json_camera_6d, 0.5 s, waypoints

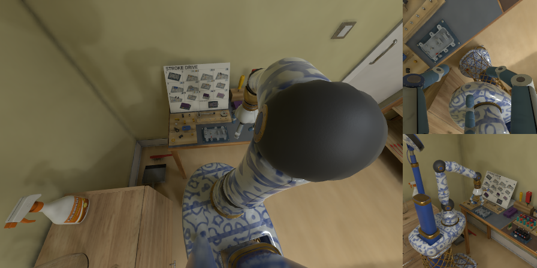R 182 -23 620, 2 55 84, 50 72 -48, 75, tips 0 -52 147, 37 21 145, -37 21 145. Base. Head -14 57. Camera 729, 0 -54 -84
{"arm": {"position": [0.182, -0.023, 0.620], "rotation": [0.868, -0.423, 0.259, 0.496, 0.721, -0.485], "gripper": 0.075, "thumb": [0.000, -0.052, 0.147], "index": [0.037, 0.021, 0.145], "middle": [-0.037, 0.021, 0.145]}, "base": [0.000, 0.000, 0.000], "head": [-0.251, 1.001]}

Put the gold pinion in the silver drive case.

{"arm": {"position": [0.062, -0.088, 0.691], "rotation": [0.567, -0.695, 0.442, 0.824, 0.477, -0.307], "gripper": 0.036, "thumb": [0.000, -0.031, 0.133], "index": [0.018, 0.010, 0.132], "middle": [-0.019, 0.011, 0.132]}, "base": [0.000, 0.000, 0.000], "head": [-0.253, 1.000]}
